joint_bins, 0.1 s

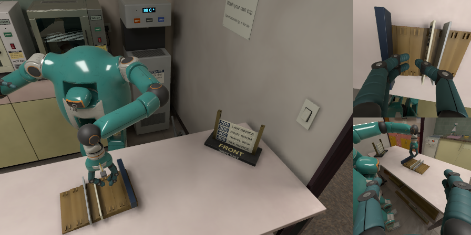R joints -1 56 52 132 128 -79 63, 276 -283 323, 41 86 -31, 91 -42 3, 126, tips 0 -75 146, 12 74 147, -12 74 147. L joints 91 54 -78 82 -88 89 -16, 535 218 117, 2 8 -100, 46 -89 -6, 11, tips 0 14 145, 12 -14 147, -12 -13 146. Torso joints 487. Base. Camera 1062 475 842, -80 0 -61, -3 100 4

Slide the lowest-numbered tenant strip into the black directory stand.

128 128 128 128 128 128 128 255 128 128 128 128 128 128 128 128 128 127 120 127 122 128 128 129 21 128 128 128 128 128 128 128 128 128 128 128 128 128
